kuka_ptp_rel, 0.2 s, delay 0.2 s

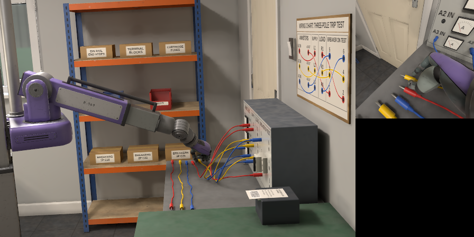R joints 14 69 107 44 -41 -22, 704 -30 818, 4 50 -87, 99 -13 -3, 1, tips 15 33 122, 16 63 122, 6 36 86, -9 31 78, -18 32 70. Torso joints 697. Base. Camera -71 -1974 1391, 32 93 -18, 94 -34 -5

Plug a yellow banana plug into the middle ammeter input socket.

SET_index({index_x 0.4, index_y -1.1, index_z 0.1})
